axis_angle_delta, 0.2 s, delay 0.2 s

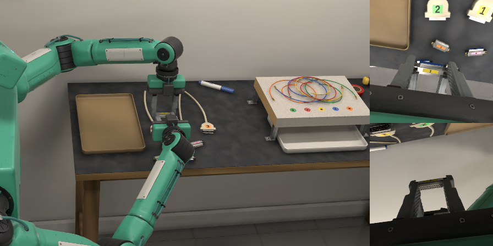R 581 360 924, 0 98 -18, -100 0 0, 37. L 581 384 924, -1 -16 -99, 100 -1 -1, 52. Camera 209 -1153 2055, 22 77 -59, 97 -20 11

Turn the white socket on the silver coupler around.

right position: 0.0 -0.1 0.0; gripper: 0.0
left position: 0.0 0.3 -0.1; rotation: -0.78 0.63 0.03 0.1; gripper: 6.3
